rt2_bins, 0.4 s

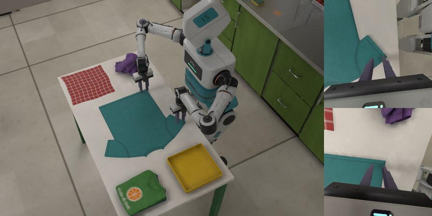R 382 -218 837, -1 -1 -100, -100 2 1, 33. L 290 128 840, 0 1 -100, -100 1 0, 32. Base. Camera 987 1259 2557, -29 -57 -77, -89 46 -1

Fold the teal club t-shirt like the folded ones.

0 126 127 122 128 128 128 189 123 128 121 128 128 128 192 128 128 128
